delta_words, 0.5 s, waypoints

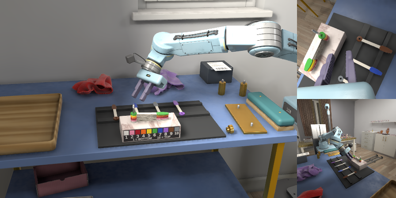R -37 439 1023, -48 73 -49, -71 1 71, 28. Camera 547, 0 41 91, 100 -1 0

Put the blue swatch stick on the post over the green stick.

R right 2 down 46 away 24 tipaway 1 ccw 19
